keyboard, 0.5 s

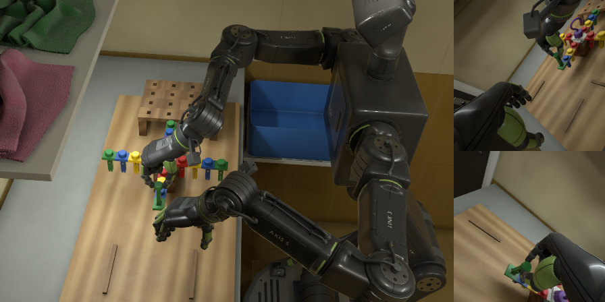R -106 985 950, -1 100 0, -100 -1 2, 8, tips 15 30 124, 16 62 125, 7 45 63, -10 43 56, -22 42 51. L -27 931 750, 0 100 -2, 89 -1 -46, 66, tips 15 -6 124, 21 -87 125, 4 -87 125, -13 -87 121, -27 -87 110. Base. Camera 1161, 4 67 74, 100 -6 0

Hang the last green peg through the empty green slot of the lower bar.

R> f7 s1 x8
